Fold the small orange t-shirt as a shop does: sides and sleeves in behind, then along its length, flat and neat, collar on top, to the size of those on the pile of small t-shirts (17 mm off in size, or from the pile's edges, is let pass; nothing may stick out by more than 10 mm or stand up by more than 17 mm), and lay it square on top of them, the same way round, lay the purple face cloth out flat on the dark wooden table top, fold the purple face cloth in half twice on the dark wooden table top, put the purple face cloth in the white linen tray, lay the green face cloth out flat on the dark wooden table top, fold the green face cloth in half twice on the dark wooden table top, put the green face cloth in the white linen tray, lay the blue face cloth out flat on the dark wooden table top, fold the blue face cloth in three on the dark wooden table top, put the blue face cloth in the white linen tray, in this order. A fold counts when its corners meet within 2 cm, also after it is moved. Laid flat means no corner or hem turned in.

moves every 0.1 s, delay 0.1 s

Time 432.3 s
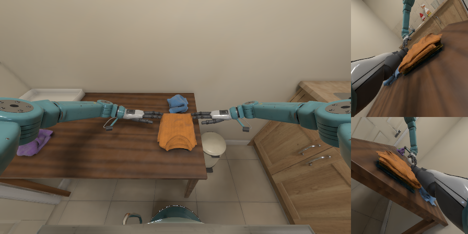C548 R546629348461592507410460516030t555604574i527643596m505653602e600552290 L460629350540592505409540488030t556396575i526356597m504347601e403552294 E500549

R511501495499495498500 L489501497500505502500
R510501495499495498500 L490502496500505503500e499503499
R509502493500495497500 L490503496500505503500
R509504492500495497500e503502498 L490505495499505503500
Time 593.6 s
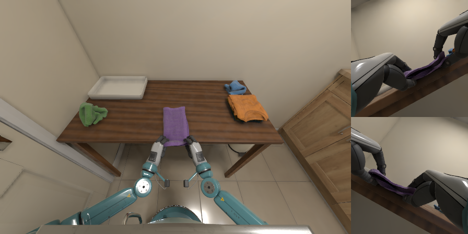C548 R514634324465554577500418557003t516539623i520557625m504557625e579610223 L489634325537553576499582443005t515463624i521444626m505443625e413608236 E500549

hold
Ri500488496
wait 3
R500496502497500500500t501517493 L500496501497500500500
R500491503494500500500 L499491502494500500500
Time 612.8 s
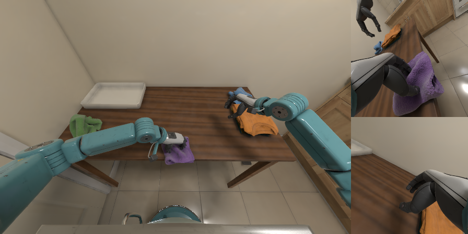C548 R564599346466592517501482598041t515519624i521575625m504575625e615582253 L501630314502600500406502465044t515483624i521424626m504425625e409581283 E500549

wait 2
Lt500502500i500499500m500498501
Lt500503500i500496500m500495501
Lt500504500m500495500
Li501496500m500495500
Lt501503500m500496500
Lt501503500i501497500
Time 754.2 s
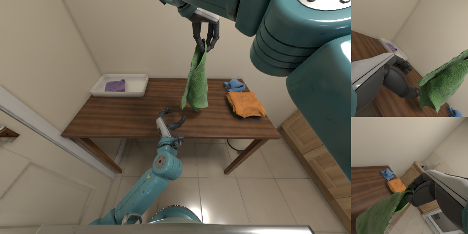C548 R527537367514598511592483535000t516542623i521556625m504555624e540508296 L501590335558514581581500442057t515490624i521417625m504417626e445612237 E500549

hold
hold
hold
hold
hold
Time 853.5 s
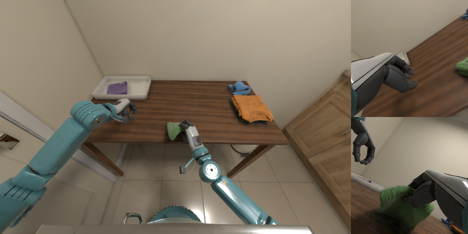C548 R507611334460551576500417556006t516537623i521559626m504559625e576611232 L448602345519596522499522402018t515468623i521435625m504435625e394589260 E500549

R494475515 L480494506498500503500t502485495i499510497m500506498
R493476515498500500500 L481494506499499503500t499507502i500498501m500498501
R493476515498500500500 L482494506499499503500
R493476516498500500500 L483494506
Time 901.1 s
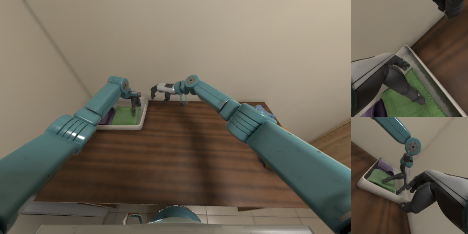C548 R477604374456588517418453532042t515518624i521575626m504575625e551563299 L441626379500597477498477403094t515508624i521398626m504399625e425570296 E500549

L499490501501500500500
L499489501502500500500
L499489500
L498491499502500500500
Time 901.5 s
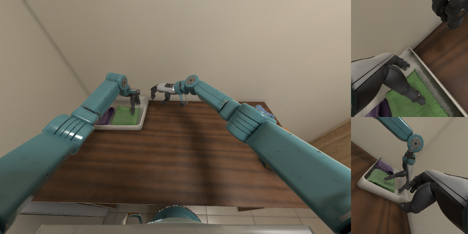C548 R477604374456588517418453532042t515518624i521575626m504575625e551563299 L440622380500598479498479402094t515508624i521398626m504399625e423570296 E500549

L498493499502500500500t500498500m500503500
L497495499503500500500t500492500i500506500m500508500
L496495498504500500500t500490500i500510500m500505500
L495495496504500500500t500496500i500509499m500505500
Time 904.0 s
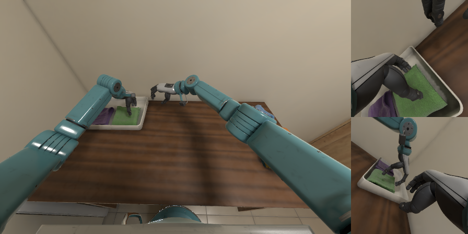C548 R477604374456588517418453532042t515518624i521575626m504575625e551563299 L439618372500599484498484401073t515497625i521410626m504409625e413577288 E500549

L503506500495500499500
L502506500496500499500
L501507500
L500507500
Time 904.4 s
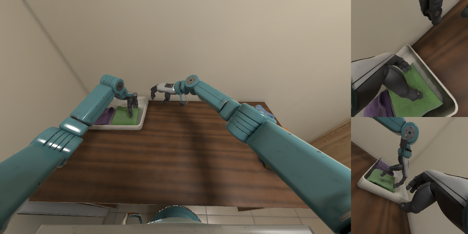C548 R477604374456588517418453532042t515518624i521575626m504575625e551563299 L440621371501597478499478403073t515497625i521410626m504409625e415576290 E500549

L500508500
L500508500
L500507500
L500505500
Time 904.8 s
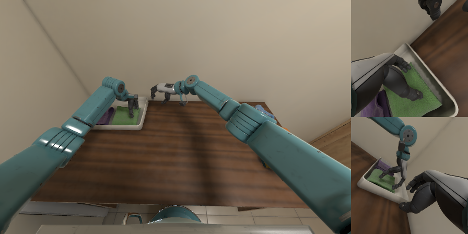C548 R477604374456588517418453532042t515518624i521575626m504575625e551563299 L440624371500597478499478403073t515497625i521410626m504409625e416577290 E500549

L500503500
hold
hold
hold
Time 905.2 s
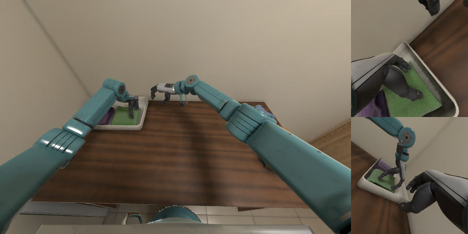C548 R477604374456588517418453532042t515518624i521575626m504575625e551563299 L440625371500598478499478402073t515497625i521410626m504409625e416577290 E500549

hold
L500500501
L500500502
L500499503500500501500
L500499503
L500500503
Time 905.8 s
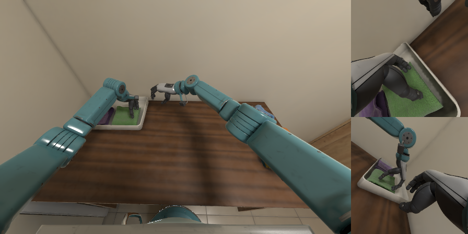C548 R477604374456588517418453532042t515518624i521575626m504575625e551563299 L440625372500598478499478402073t515497625i521410626m504409625e417576290 E500549

L500500503
L500500503
L500500503
hold
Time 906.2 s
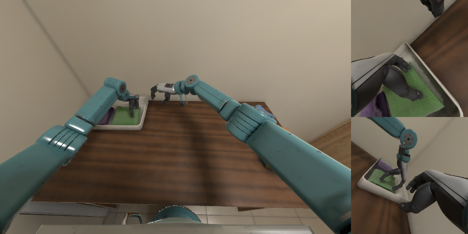C548 R477604374456588517418453532042t515518624i521575626m504575625e551563299 L440625373500597478499478403073t515497625i521410626m504409625e418575291 E500549

hold
L500500500
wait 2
L500497501
L500494501499500500500
L500491501
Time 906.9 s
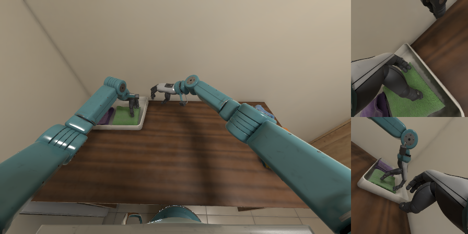C548 R477604374456588517418453532042t515518624i521575626m504575625e551563299 L440624374499597477499477403073t515497625i521410626m504409625e418575292 E500549

L500490500
L500488500501500500500
L499488499502500500500
L497488499502500500500
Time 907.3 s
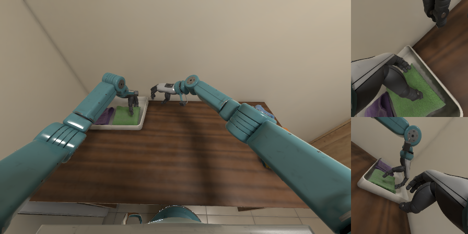C548 R477604374456588517418453532042t515518624i521575626m504575625e551563299 L440620374500598478499478402073t515497625i521410626m504409625e418574292 E500549

L496489498503500500500
L495489498503500500500
L494490497502500500500
L492490497502500500500
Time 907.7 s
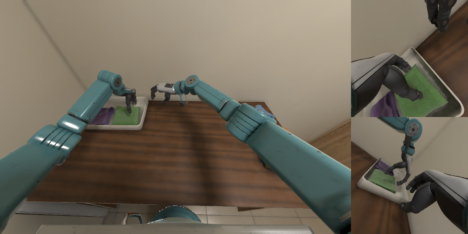C548 R477604374456588517418453532042t515518624i521575626m504575625e551563299 L438615373499598482499482402073t515497625i521410626m504409625e414574291 E500549

L492491497503500500500
L492492497
L494494498501500500500
hold
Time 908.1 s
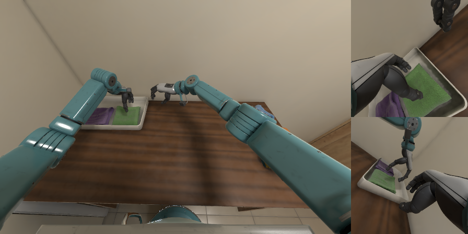C548 R477604374456588517418453532042t515518624i521575626m504575625e551563299 L435611372500599485499485401073t515497625i521410626m504409625e410574289 E500549

hold
hold
R506496499500503499500t500495500i500505499m500505500e520500502 L500495496502500500500t500497500i500504500m500505500
R513492498500507498500t500490500i500511499m500510500 L501489491505500500500
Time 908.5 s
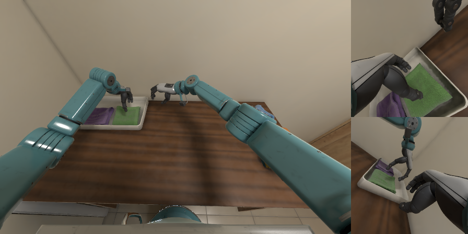C548 R477603374456588517418453532042t515518624i521575626m504576625e551563299 L435611372500599485499485401072t515497625i521410626m504410625e410574289 E500549

R522488496499512498500i500510500 L501483486507500500500i500504500m500505500
R526486494499516498500 L501479483508500500500t500497500i500504500m500504500
R527486493499516498500 L501480481508500500500i500504500
R525488492498515499500 L502482482508501500500t500497500e482503484
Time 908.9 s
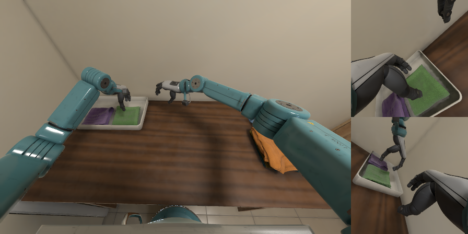C548 R488598373465590525424457549062t515509624i522586626m504585625e574556300 L435602365499600497499497400062t515493625i521416626m504416625e402578282 E500549

R524489492497514499500e530477498 L502484482508501499500t500497500
R524490493497515499500e526497493 L502484482508500499500t500499500i500501500m500501500
R525491494498517499500 L501485481507500499500
R527491495498518499500 L501486481505500497500t500498500i500502500m500501500
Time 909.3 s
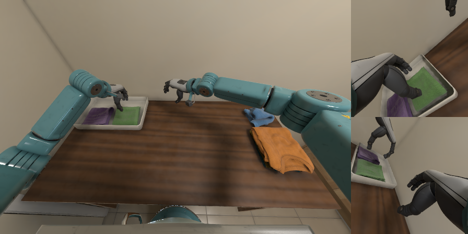C548 R499594370472591529436460565062t515509624i522586626m504585625e586552297 L436596358501600509498509400059t515491625i521418626m504417625e395579275 E500549

R527492496498518499500 L501488481503501496500t500490499i500507499m500504499
R527492496498518499500 L501487481502501495500t500500499i500500499m500500499
R526493495498518499500 L500487481502501495500t500501500i500497500m500499500
R526493495498518500500 L500488481503501495500
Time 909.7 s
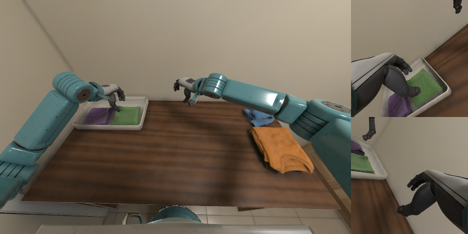C548 R509591368480592532452462579062t515509624i522586626m504585625e591555294 L436591351506599513498513401052t515487624i521420625m504419625e392579271 E500549

R525494495498517500500 L500489481503501495500
R526495496498517499500 L501490481503501495500m500499500
R525495495498517499500 L501490481503501495500
R525495495498518499500e505497498 L501491481503501496500
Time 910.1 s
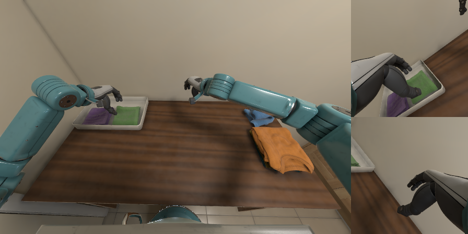C548 R520588366489593534474464590062t515509624i522586626m504585625e596557292 L436586343514597518498518402057t515489625i521417625m504417625e387579264 E500549

R524495495498518499500e504496499 L501492480502501496500
R524496496498517499500e502497500 L501493480502501495500
R524497496498517499500e501498500 L501494481503501495500
R523498496498518499500 L501495481503501495500
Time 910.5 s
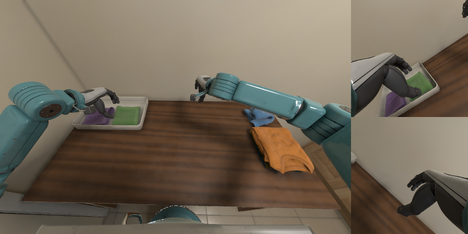C548 R532586363499594533500467595062t515509624i522586626m504585625e598556291 L437582334521595522498523403057t515489625i521417625m504417625e382579255 E500549

R520499496498516499500 L501496483503500496500
R515500497499512499500 L500498486502500497500
R510500498499507499500 L500499492501501498500
L500500496
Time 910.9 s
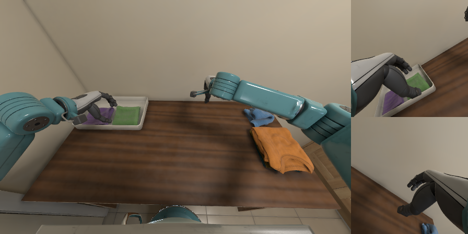C548 R539586362505595531516469594062t515509624i522586626m504585625e598556291 L437581329526593525498526404057t515489625i521417625m504417625e379579248 E500549

R501500500
R500500501500501500500
hold
R500500500500500500500
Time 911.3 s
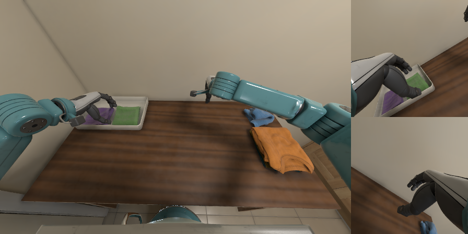C548 R539586362506595530518469593062t515509624i522586626m504585625e598556291 L437581328526593525498526404057t515489625i521417625m504417625e379579248 E500549

hold
B500493500
B499481500
B499467500
B498455500
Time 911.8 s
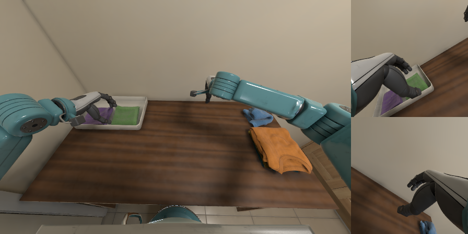C548 R540586362506595530517469594062t515509624i522586626m504585625e599556291 L438581328526593525498526404057t515489625i521417625m504417625e380579248 E500549

B498446500
B498441500
B498439500
B498440500
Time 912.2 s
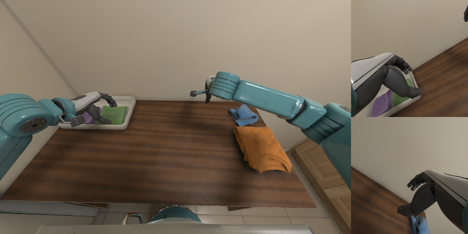C548 R539586362506595530517469593062t515509624i522586626m504585625e601556291 L437581328526593525498526404057t515489625i521417625m504417625e382579248 E500549

B498444500
B498452500
B499462500
B499474500
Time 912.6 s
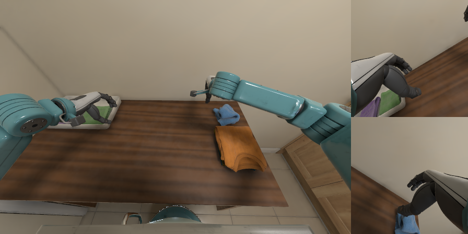C548 R539586362506595530517469594062t515509624i522586626m504585625e599556291 L437581328526593525498526404057t515489625i521417625m504417625e380579248 E500549

B500488500
hold
hold
hold
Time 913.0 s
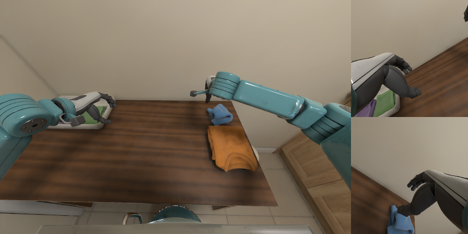C548 R539586362506595530517469594062t515509624i522586626m504585625e597556291 L437581328526593525498526404057t515489625i521417625m504417625e379579248 E500549

hold
hold
hold
R501501501500496499500t500503500m500499500
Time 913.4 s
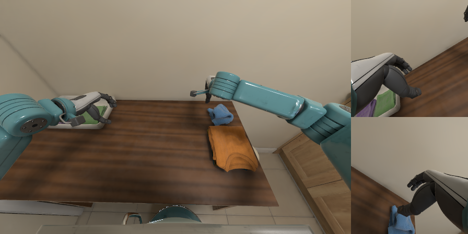C548 R539586362506595530517469594062t515509624i522586626m504585625e598556291 L437581328526593525498526404057t515489625i521417625m504417625e379579248 E500549

R503502502499492498500t500507500i500496500m500495500
R504503504498488497500
R504504505498484496500i500495500m500495500
R505505506498482496500t500502500i500495500m500496500
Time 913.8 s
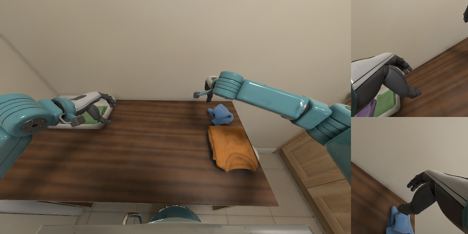C548 R540587363505595529504470595052t515514624i521582626m504581625e602555289 L437581328526593525498526404057t515489625i521417625m504417625e379579248 E500549

R506506505498482496500i500499500m500500501
R506507505498482496500t501508499i499496499m500498500
R505509506497482496500t500502500i500498500m500499500
R505509506497482496500t500508499i500493499m500496499
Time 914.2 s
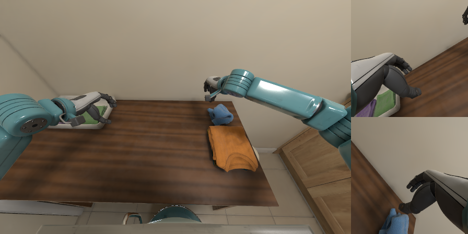C548 R543590365504596527477474594044t515519624i521578625m504578625e606553286 L437581328526593525498526404057t515489625i521417625m504417625e379579248 E500549

R505509506498483496500t500496500i500500501m500499500
R505509505498482496500i500501500m500501500e504492499
R505510505498482496500i500503500e503490500
R505510506498482496500e500492502
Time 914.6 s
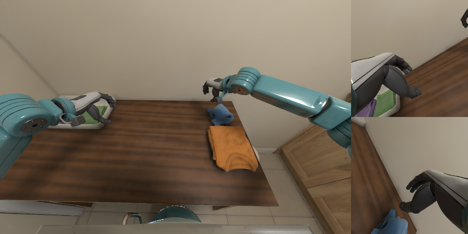C548 R544593367503597525455479587044t515518624i521576626m504577625e608551285 L437581328526593525498526404057t515489625i521417625m504417625e379579248 E500549

R505511506498482496500e497497503
R505511506498482495500
R505511506499483495500t500503500i500498500m500498500
R504512505500483494500t500505500i500495500m500495500
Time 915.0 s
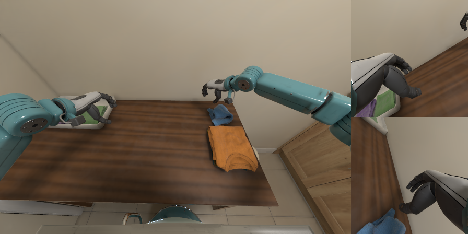C548 R547598370503597523433485573047t515516624i521578625m504578625e607550286 L437581328526593525498526404057t515489625i521417625m504417625e379579248 E500549

R503513505501482494500
R504514505502482494500t500504500i500496500m500496500
R504515505502482493500i500496500m500496500
R504517505502483493500t500503500
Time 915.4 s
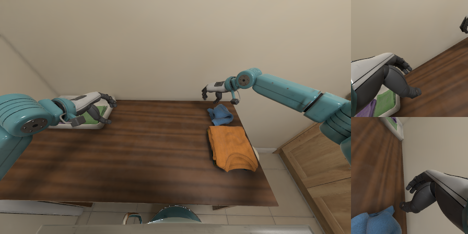C548 R548603372505597524416490554037t516521624i521573625m504573625e604552288 L437581328526593525498526404057t515489625i521417625m504417625e379579248 E500549

R504518505502483493500t500501500i500499500m500499500
R505519506502483493500t500508499i500495499m500498499
R505520505502482493500t499500500i500499500m500500501
R504520505502482493500t500506499i500496499m500498500
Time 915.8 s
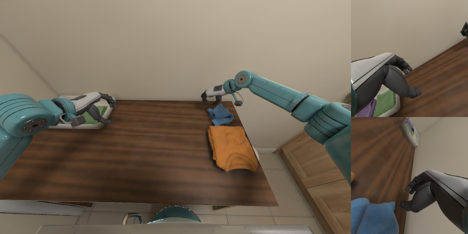C548 R550611375508595529404499529028t516526624i521568625m504570625e596556292 L437581328526593525498526404057t515489625i521417625m504417625e379579248 E500549

R504520505502483493500t500498501i500502501m500500501
R503517505502486494500t500498501
R502512503502490496500m500501500
R501506501501495498500i500501500
